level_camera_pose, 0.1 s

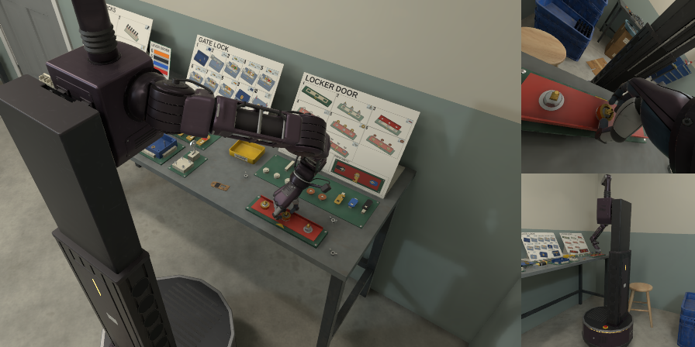R 80 978 852, 0 100 1, -85 0 -53, 17, tips 14 19 91, 14 61 92, 5 36 62, -8 33 55, -18 32 49. Base. Camera 1803, 0 68 73, 100 0 0
R520744463500600501415500447017t500500500i500500500m500500500r500500500l500500500 B500500500

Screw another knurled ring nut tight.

R520744463500600500457500410017i500499499l500500501
